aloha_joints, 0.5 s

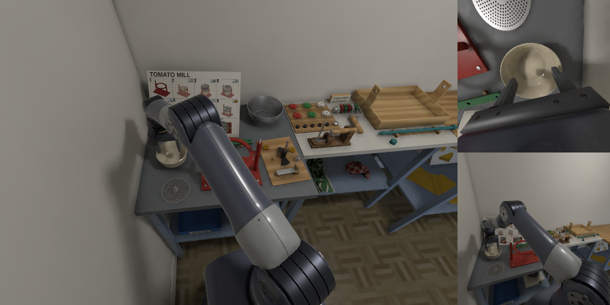R joints -24 71 42 0 67 30, 639 261 80, 0 0 -100, 9 100 0, 73. Torso joints 577. Base. Head -12 51. Camera 16 138 777, 61 -13 -78, -21 -98 0
[-0.423, 1.236, 0.725, 0.001, 1.178, 0.516, 0.67, 0.577, 0.000, 0.000, 0.000, -0.213, 0.889]

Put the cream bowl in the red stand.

[-0.415, 1.274, 0.734, -0.001, 1.129, 0.512, 0.78, 0.577, 0.000, 0.000, 0.000, -0.211, 0.889]
